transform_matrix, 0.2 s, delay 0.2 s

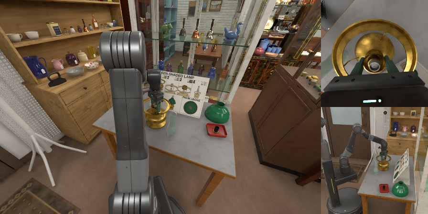R 513 -228 133, 0 0 -100, 97 23 0, 58. Camera -88 -32 643, 73 -28 -62, -36 -93 0
matrix: -0.231 0.973 -0.002 0.513 0.973 0.231 0.005 -0.228 0.005 -0.001 -1.000 0.133; gripper: 0.058

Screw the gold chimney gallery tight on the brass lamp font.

matrix: 0.607 0.794 -0.001 0.513 0.794 -0.607 0.001 -0.227 0.000 -0.002 -1.000 0.133; gripper: 0.046
